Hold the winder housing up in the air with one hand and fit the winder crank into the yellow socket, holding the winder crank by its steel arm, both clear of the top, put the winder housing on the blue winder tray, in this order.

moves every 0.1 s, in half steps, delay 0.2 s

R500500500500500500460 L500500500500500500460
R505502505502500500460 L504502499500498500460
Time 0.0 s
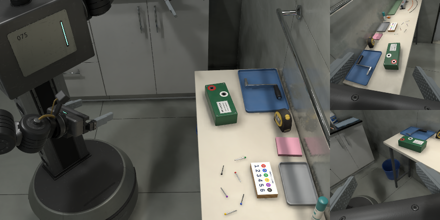C543 R435677442552538577583496445110e340674385 L508666562539542418412543480110e440664659

R514508511502498498460 L511508494500494502460
R531516522506494499460 L523518488497488506460
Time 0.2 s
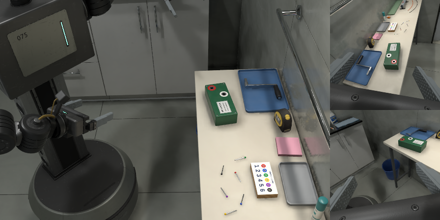C543 R435677442552538577583496445106e340674385 L508666562539542418412543480104e440664659

R547524533509492498460 L536528480494480509460
R563534546513490498460 L549536475494472511472
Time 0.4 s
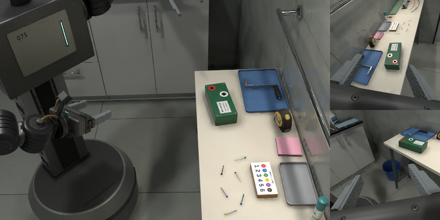C543 R438679444551536578584497446070e343676386 L510668561542542419412541476070e442664659

R575540557515488497473 L558542472494468513500
R582544562515486497500 L563546469494466513500
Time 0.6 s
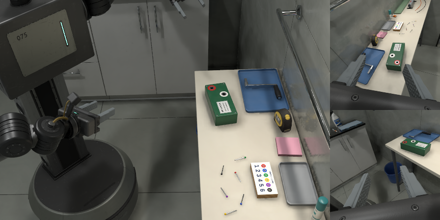C543 R444682448548532581586498449041e349679389 L515671559547542423413537467070e446664658

R583542560515486497500 L565548469494464513500
R583542560515486497500 L563548469494462513500
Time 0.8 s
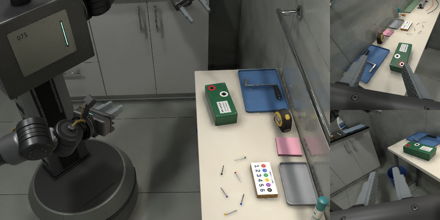C543 R450685453545528585588500453029e354681390 L520675556552542426415533459057e449664657

R583544560515486497500 L563548469493462515500
R582544562515486497500 L563548469493464515500e583486456
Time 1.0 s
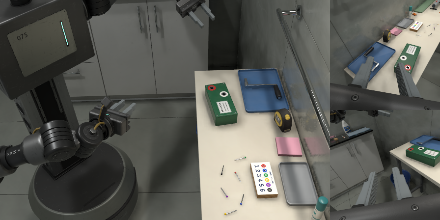C543 R461691460540522589591501459029e368684398 L528681553561544434421527445042e459662654

R581542560515488497500 L562548471494464513500
R577538557515488497500 L560548470494464513500
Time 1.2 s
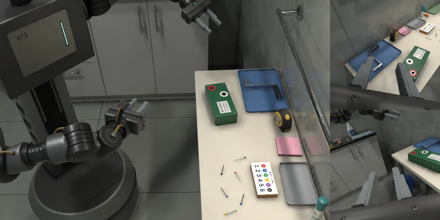C543 R469695467535516592593503464029e379684404 L534686549566546441427521435042e467660649

R568534549513490496500 L560548470494464513500
R552528538511492498500 L561548468493464515500
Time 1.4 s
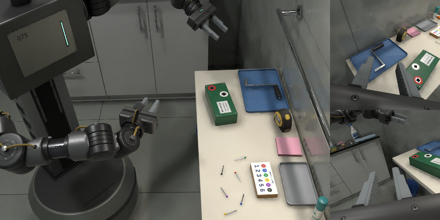C543 R477699473531511594595503469029e389683412 L541691546571548448435517426042e476658644

R536518525507494497500 L561548468493462515500
R520510512 L561548468494462513500
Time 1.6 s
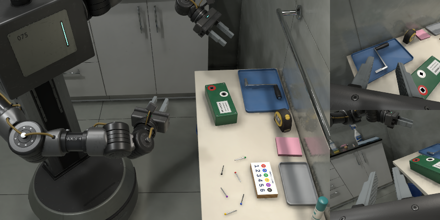C543 R482702476528508596596504471029e393682416 L545694544574549454441513420042e480657641

L559548468494464513500
L556548470494464513500
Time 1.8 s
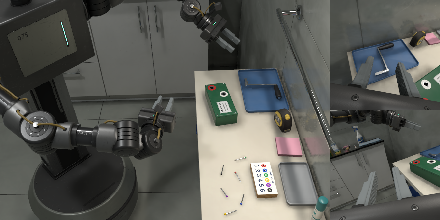C543 R485703479526505596596503474029e400680424 L553701540577553465455507411042e492655629

L558548470493462515500
R500500500 L558550470493464515500e557494399
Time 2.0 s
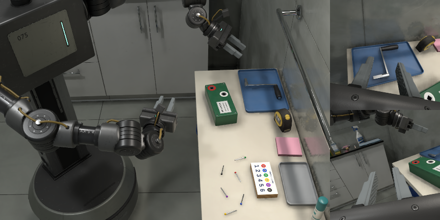C543 R485703479527505596596503473029e400680424 L559705537578556473466502406042e499655620

L556550472494466513500e549492401
L551552475496470511500e535502409
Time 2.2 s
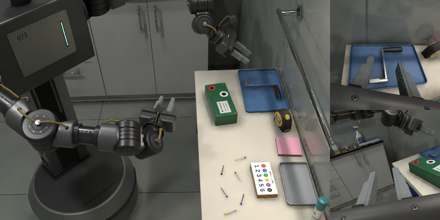C543 R485703478527505596596503473029e400680424 L565711534578559481478498403042e505654609

L546556480496474509500e530514424
L537558486497482508500e518518446
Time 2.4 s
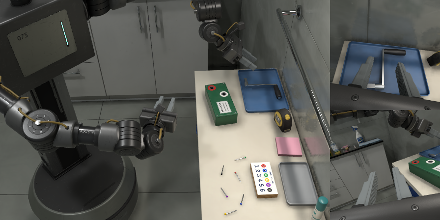C543 R485704479527505596596503473029e400680424 L569714532578561487486496401042e507654605

R500500502 L530554493497490504500
L521544498
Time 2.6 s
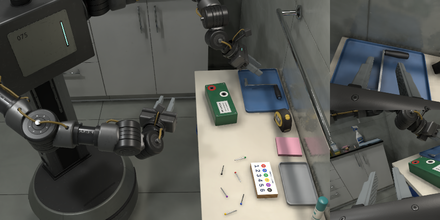C543 R485704478527505596596503473029e400680424 L575722530576564493496494400042e511656594

L511532498
L506516499
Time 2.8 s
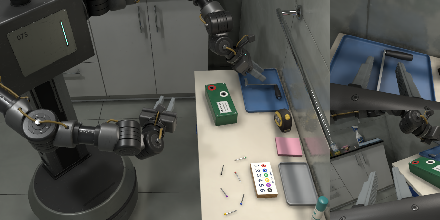C543 R485704479527505596596503473029e400680424 L577727529576565494497494400042e512658592

L502506500
hold
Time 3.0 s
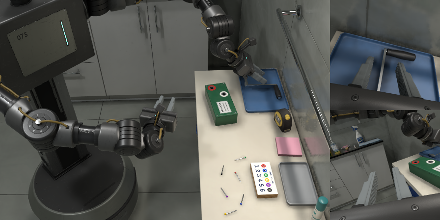C543 R485704479527505596596503473029e400680424 L578729529576565494497494400042e512659592

hold
L500500500
L502504500
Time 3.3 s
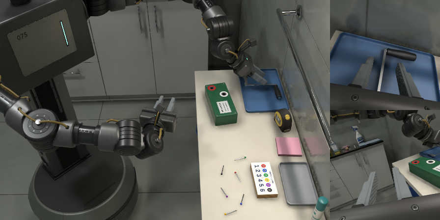C543 R485704479527505596596503473029e400680424 L578729529576565494497494400042e512659592

L506510499
L511520498
